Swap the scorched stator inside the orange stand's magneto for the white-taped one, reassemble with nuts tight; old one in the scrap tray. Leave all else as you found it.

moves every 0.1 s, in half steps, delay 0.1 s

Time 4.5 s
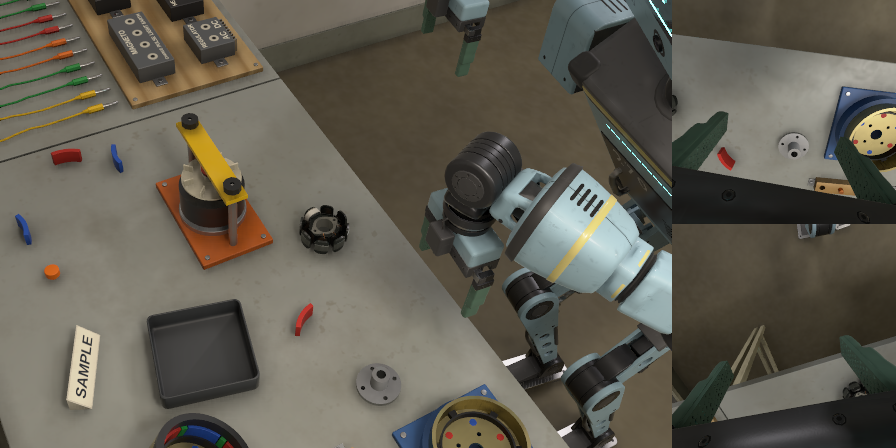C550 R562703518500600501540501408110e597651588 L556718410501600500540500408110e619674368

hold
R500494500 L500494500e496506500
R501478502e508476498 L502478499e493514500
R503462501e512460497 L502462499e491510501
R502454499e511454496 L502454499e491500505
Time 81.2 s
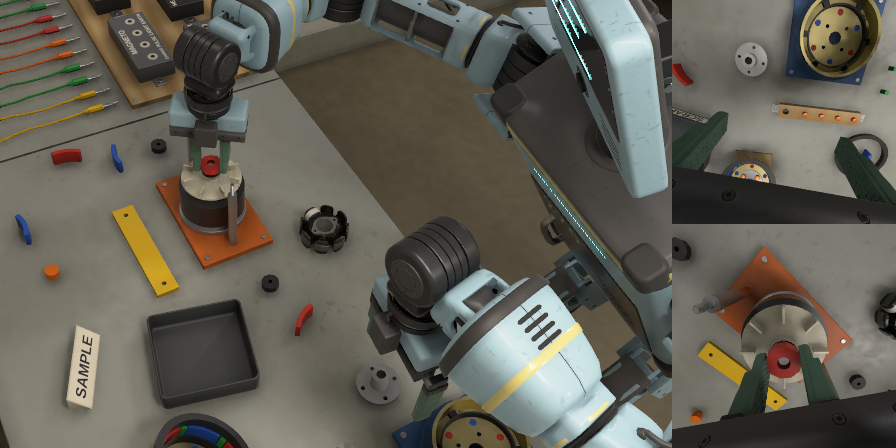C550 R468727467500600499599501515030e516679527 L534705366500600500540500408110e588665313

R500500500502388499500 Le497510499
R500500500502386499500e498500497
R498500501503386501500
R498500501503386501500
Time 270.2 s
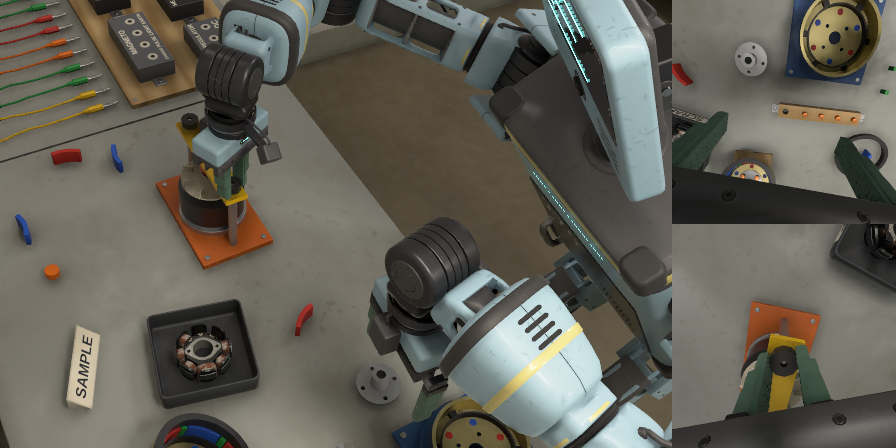C550 R478720450501600500425501434025e513674517 L534705366500600500540500408110e589665313

R500500500499614503500
R500500500499588503500e504488502
R500500500499554503519
R500500500499526503500
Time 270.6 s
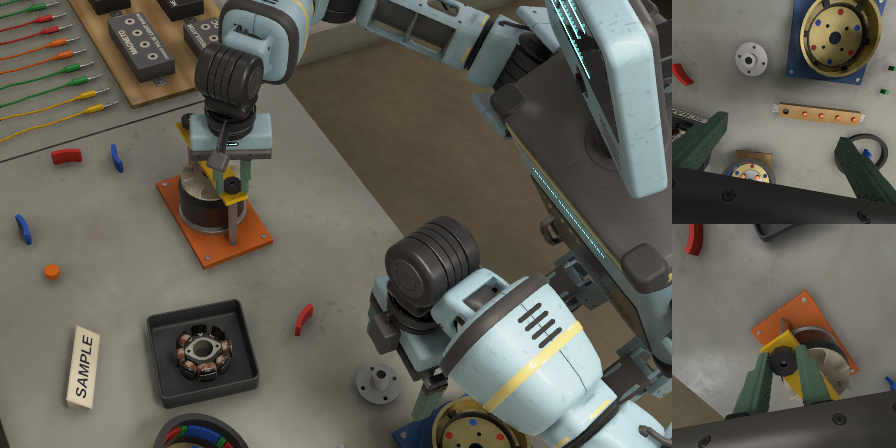C550 R478720450501600500400501500027e514672517 L534706366500600500540500408110e589665313

R499500498499508503500
R500500500
R500500500
hold
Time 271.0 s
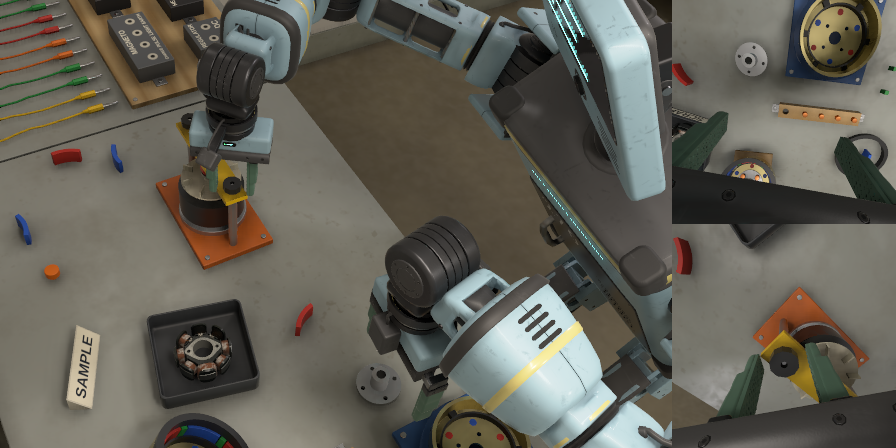C550 R478720450500600500400500507044e514672518 L534706366500600500540500408110e589665313

hold
R500500500502454499500
R500500500502406499500
R500500500502388499500e499508503
R500500500500388500500
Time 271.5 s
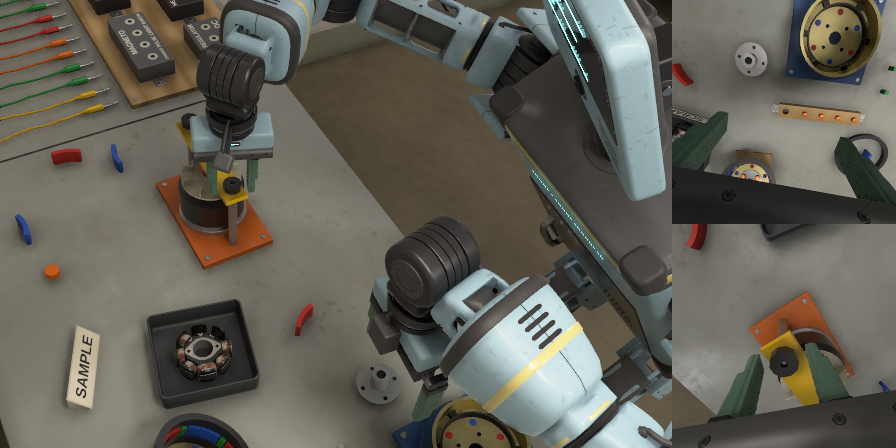C550 R478720450500600500407500464044e513674517 L534706366500600500540500408110e589664313

R500500500500388500500e500500500
R500504500502388499500
R500498500502386499500
R500498500499388498500
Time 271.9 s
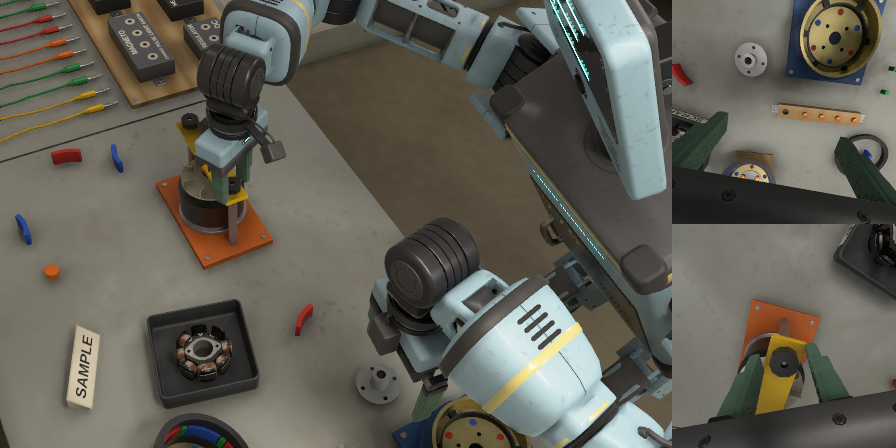C550 R478720450500600500466500406044e513675517 L534706366500600500540500408110e589664313

R500500500500388500500e499500498
R500502500502388499500
R500500500502388499500
R500500500500388500500
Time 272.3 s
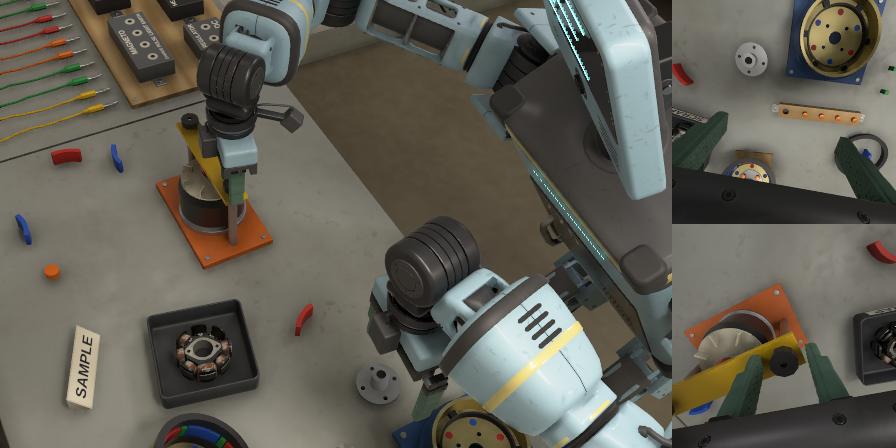C550 R478720450500600500548500412044e513676517 L534705366500600500540500408110e589664313

R500500500500388500500e499502498
R500500500502388499500
R500500500500388500500
R500500500500388500500e500500500
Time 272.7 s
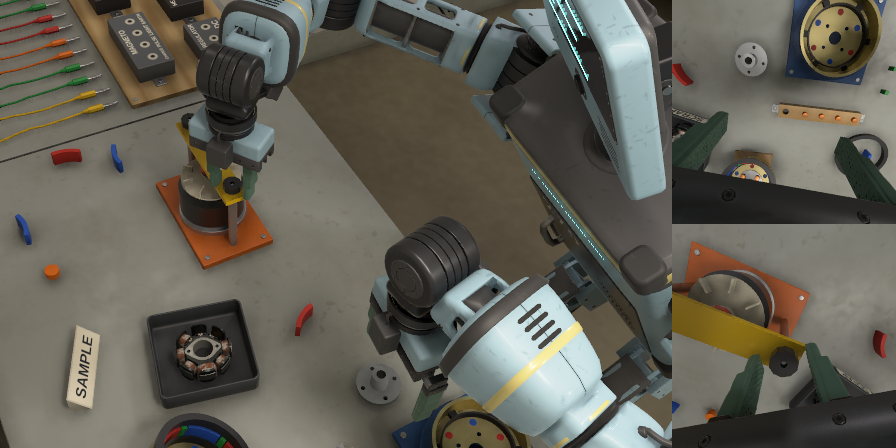C550 R478720450500600500597500477044e513677517 L534706366500600500540500408110e589665313

R500500500500386500500
R500500500500386500500
R500502500502386499500
R500500500502388499500e497502499
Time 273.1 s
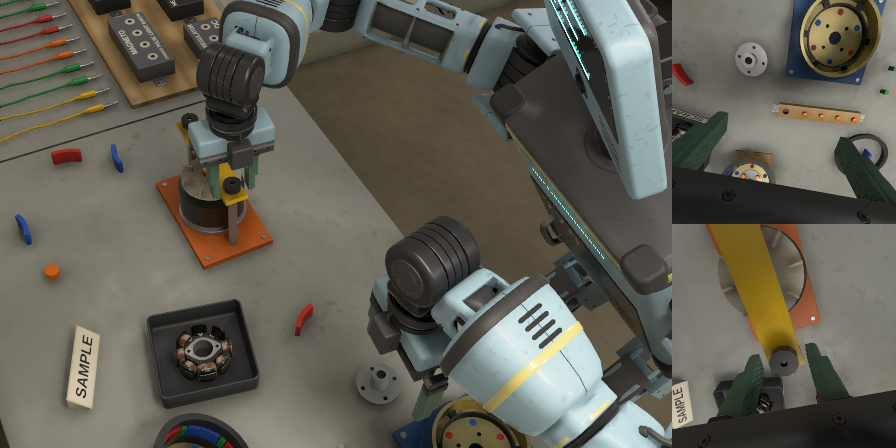C550 R478720450500600500581500559044e512679517 L534706366500600500540500408110e589664313

R500500500500390500500
R500500500500388500500
R500502500500386500500e499502503
R500500500500386500500
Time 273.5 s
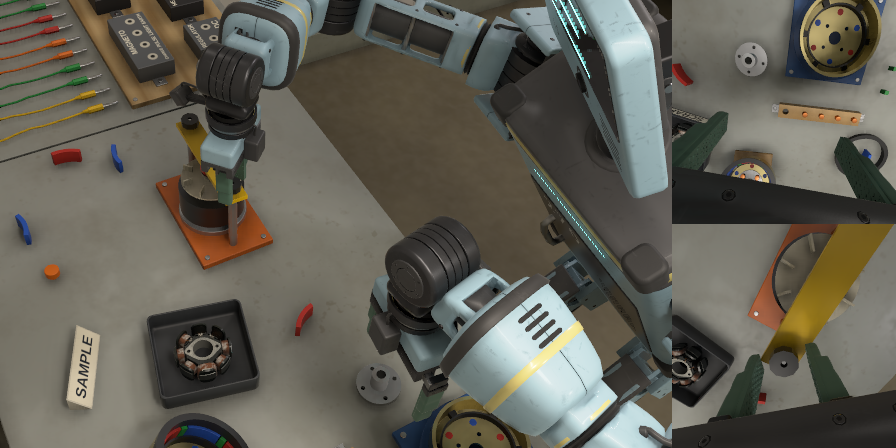C550 R478720450500600500500500600044e512679517 L534706366500600500540500408110e589664313

R500498500500388500500
R500498500500394500500e498498501
R500500500500420500500
R500500500500452500460
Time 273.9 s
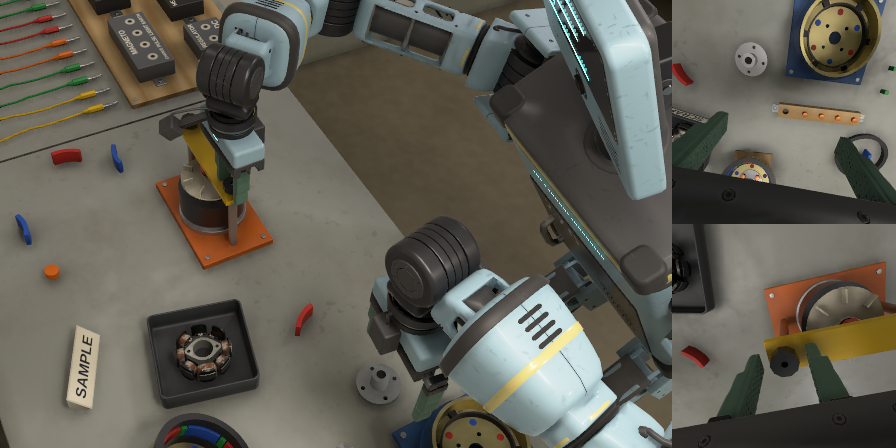C550 R478720450500600500436500577044e512679517 L534706366500600500540500408110e589665313

R500500500500478500460
R500500500500494500460
hold
hold
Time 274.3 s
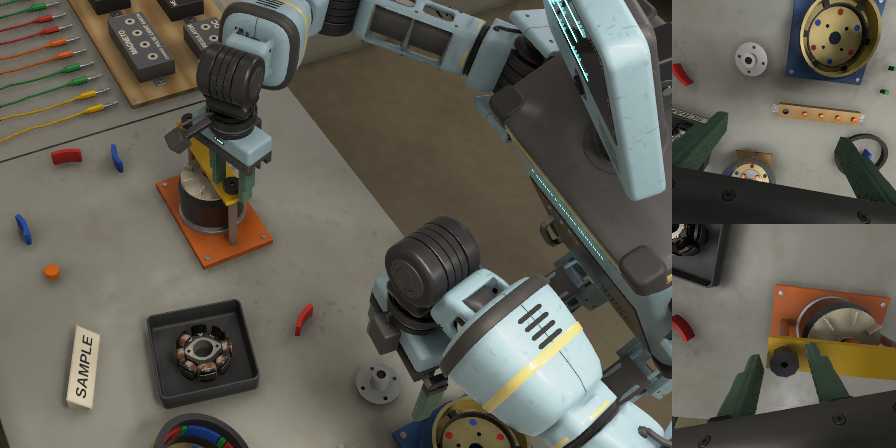C550 R478720450500600500425500566044e512680517 L534706366500600500540500408110e589665313

hold
R500500500500500500460
hold
R500500500500508500500
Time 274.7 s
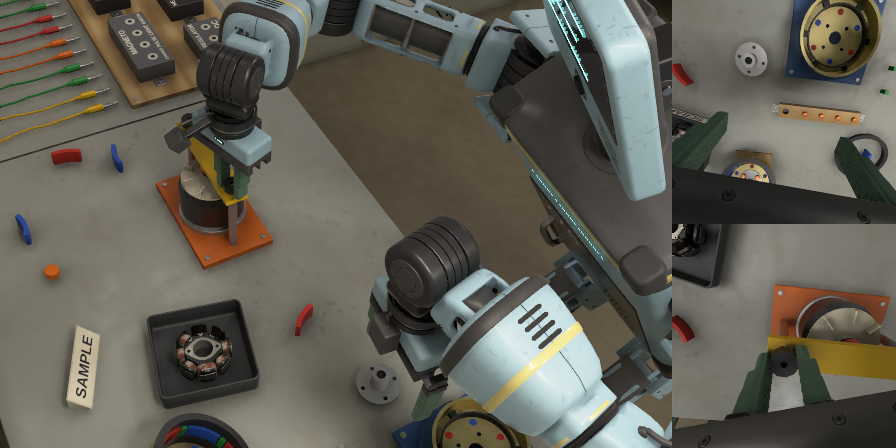C550 R478720450500600500425500567025e512680517 L534706366500600500540500408110e589665313

R500500500500546500500
R500500500500588500500
R500500500500610500500e500494500
R500500500500614500500
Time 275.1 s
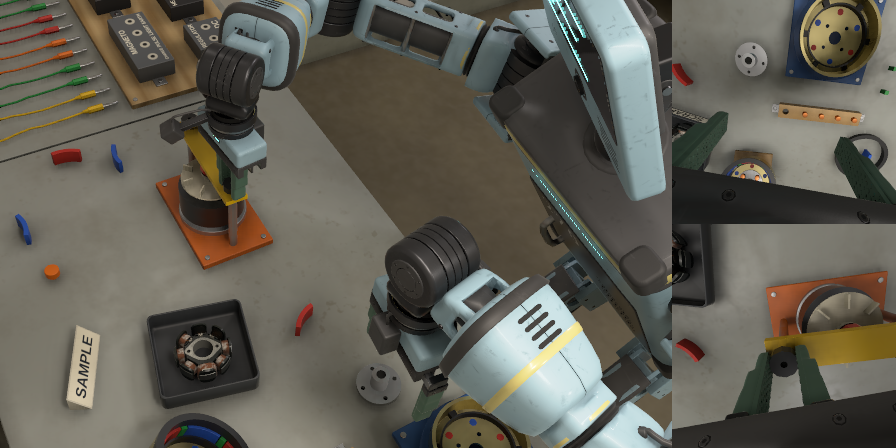C550 R478720450500600500461500592025e512679517 L534706366500600500540500408110e589664313

R500500500500614500500
R500500500498612501500e501494502 Le502500499
R500500500498612501500
R500500500498614501500
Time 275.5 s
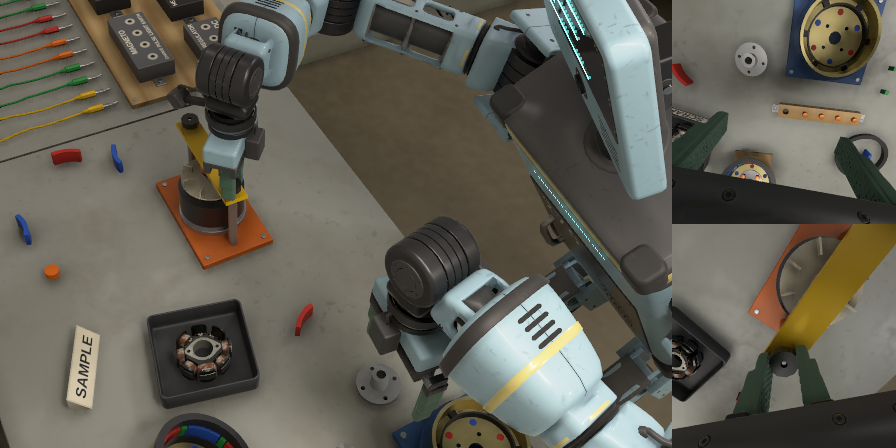C550 R478720450500600500544500590025e512678517 L534706366500600500540500408110e589664313

R500500500499614503500e502496503
R500500500499612503500
R500500500499612503500e503490501
R500500500499612503500
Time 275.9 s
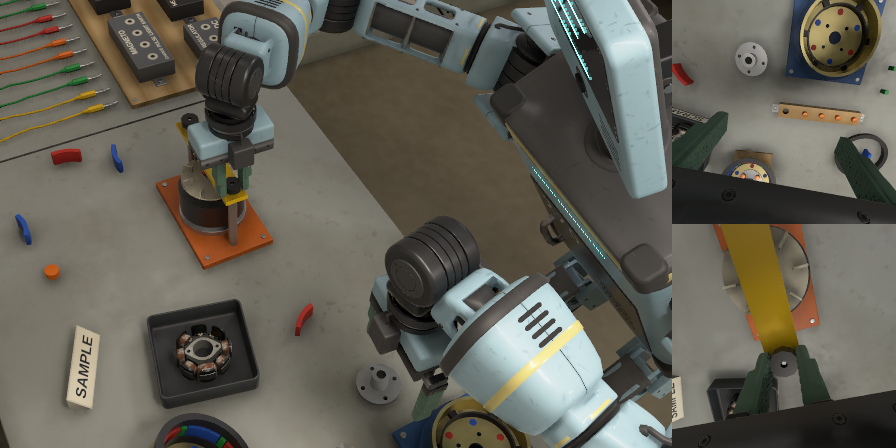C550 R478720450501600500596499527025e513677517 L534706366500600500540500408110e589664313

R500500500499614503500
R500500500499612503500e501496502
R500500500501612502500
R500500500501612502500e502494503
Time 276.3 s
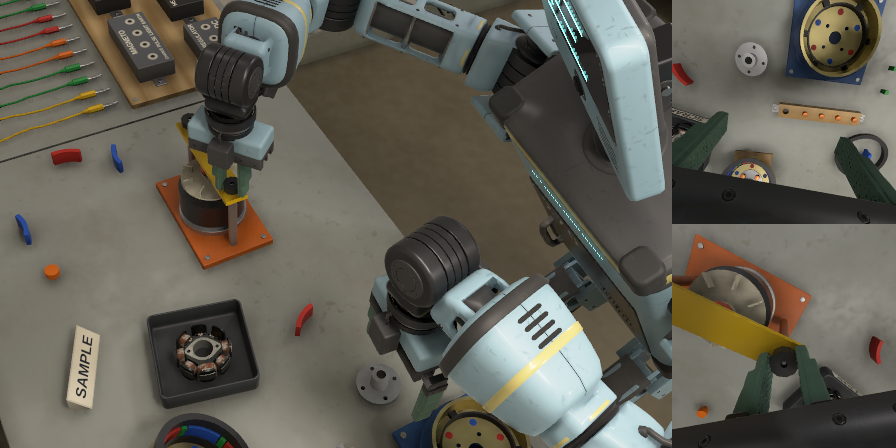C550 R478720450501600500578499437025e513677517 L534705366500600500540500408110e589664313

R500500500501614502500
R500500500501614502500e503488501
R500500500501612502500
R500500500501612502500
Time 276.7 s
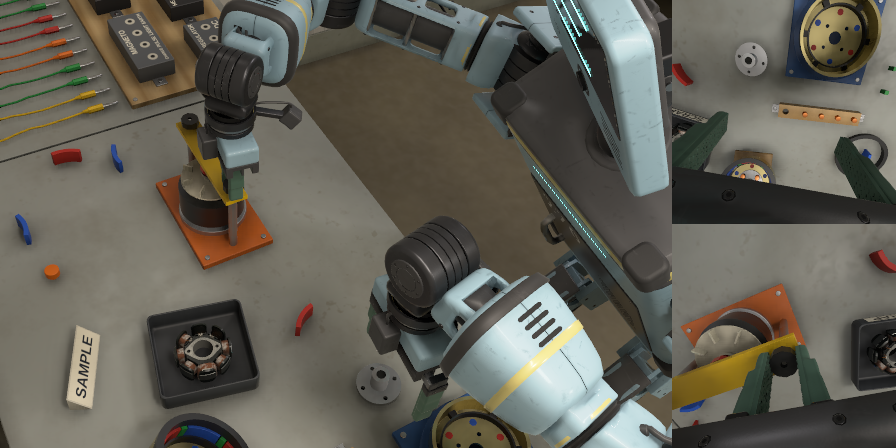C550 R478720450501600499514499401025e513675518 L534706366500600500540500408110e589664313

R500502500501612502500
R500502500501614502500e502488499
R500502500501612502500
R500502500503612501500
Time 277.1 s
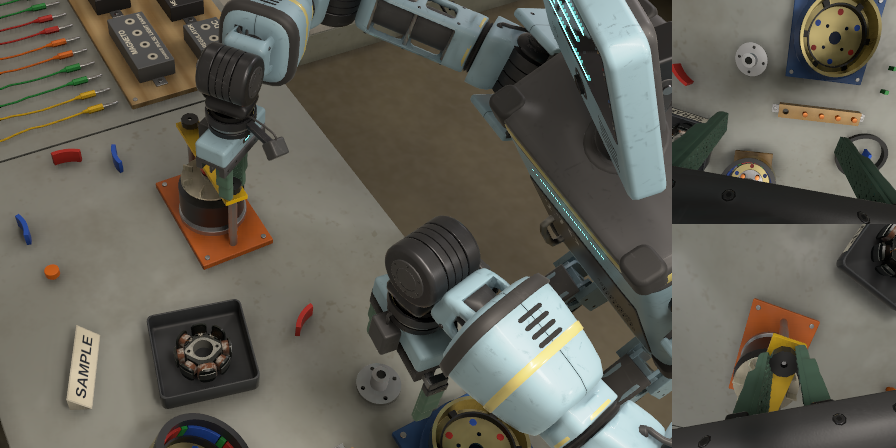C550 R478720450500600499435499424025e513674518 L534706366500600500540500408110e589664313

R500502500503612501500
R500502500501606502500e502490499
R500502500501580502500
R500502500500548500519
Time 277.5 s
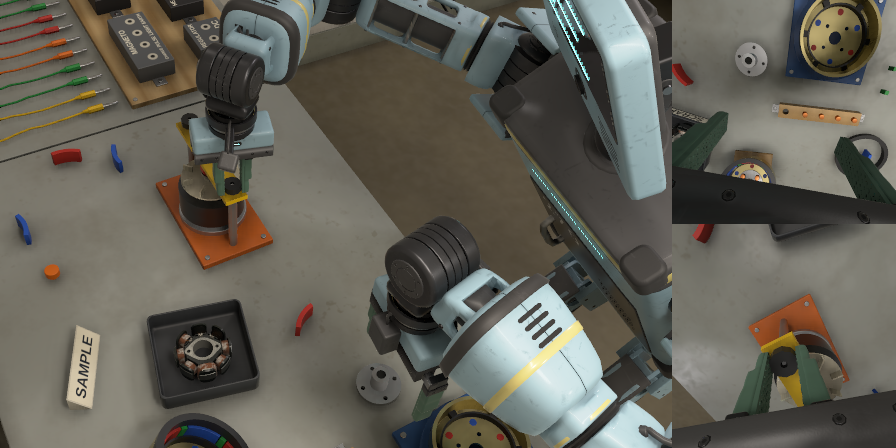C550 R478720450500600499400500492025e514673518 L534706366500600500540500408110e589664313

R500502500500522500500
hold
hold
hold
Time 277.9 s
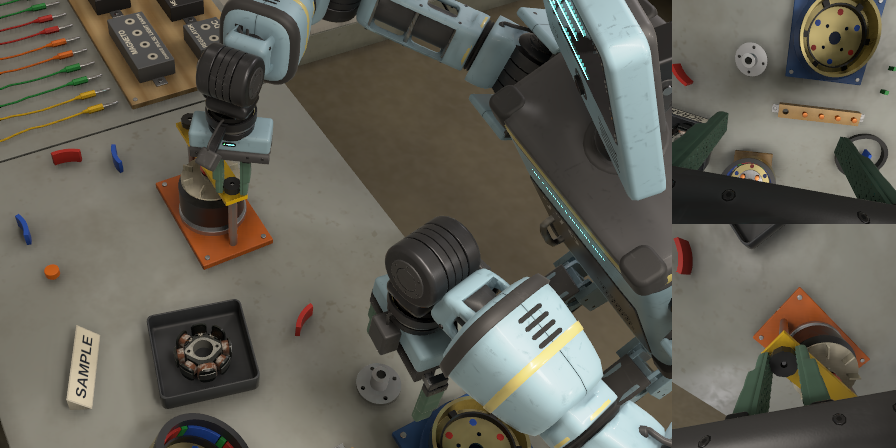C550 R478720450500600499400500508030e514673518 L534706366500600500540500408110e589664313

hold
hold
hold
R500498500500454500500
R500498500502406499500
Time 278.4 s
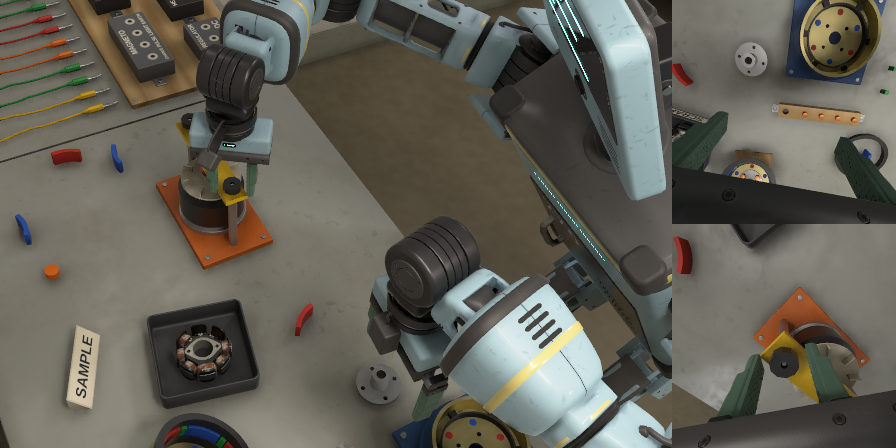C550 R478720450500600499400500503044e514673518 L534706366500600500540500408110e589664313

R498500501502388499500e499502498
R498500501500388500500
R500500500500388500500
R502502499500386500500e499504498
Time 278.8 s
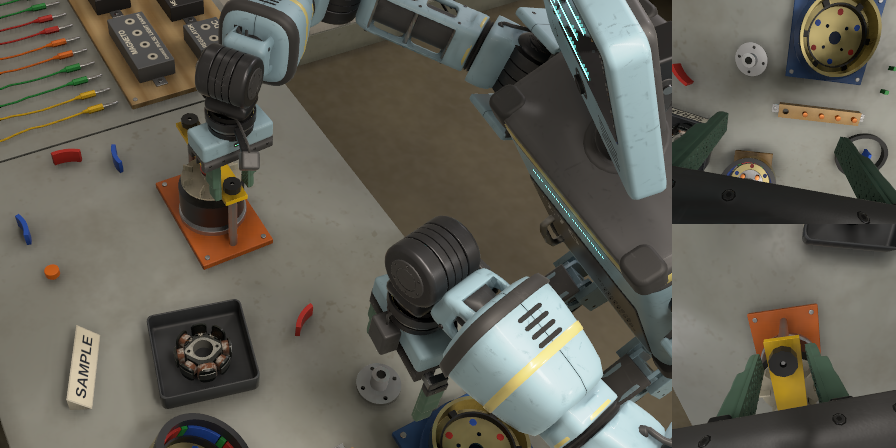C550 R478720450500600500430500428044e513675517 L534706366500600500540500408110e589664313

R500500500500386500500
R500498500500388500500
R500498500500388500500e498502497
R500502500502386499500
